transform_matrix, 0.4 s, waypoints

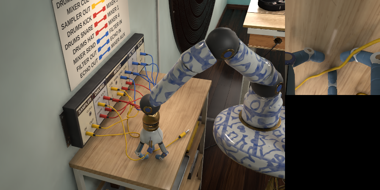R 429 249 2, 1 0 -100, 98 -21 1, 32, tips 0 -24 133, 21 12 133, -21 12 132. Base. Camera 90 1079 896, 33 -76 -56, -93 -37 -5
matrix: 0.209 0.978 0.007 0.429 0.978 -0.209 -0.002 0.249 0.000 0.007 -1.000 0.002; gripper: 0.032; thumb: 0.000 -0.024 0.133; index: 0.021 0.012 0.133; middle: -0.021 0.012 0.132
base: 0.000 0.000 0.000

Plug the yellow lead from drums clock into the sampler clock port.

matrix: 0.243 0.970 0.001 0.414 0.970 -0.243 -0.009 0.206 -0.008 0.003 -1.000 0.003; index: 0.020 0.011 0.132
